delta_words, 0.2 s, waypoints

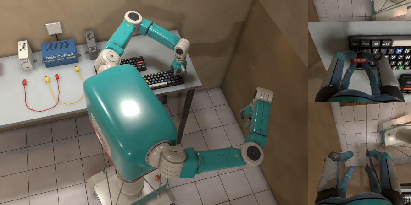R 529 1260 744, 1 100 0, -84 1 54, 44, tips 0 -29 123, 29 0 124, 0 29 123, -29 0 123. L 198 1331 1090, 1 100 -1, -50 0 -86, 21, tips 0 16 123, 17 0 123, 0 -18 123, -18 0 123. Base. Camera 2194, 4 83 55, 100 -5 0

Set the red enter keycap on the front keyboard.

R right 0 open 1t500500500i500500500m500500500r500500500 L down 1 away 2 cw 1 close 15t500494498i494501498m499507497r508500496
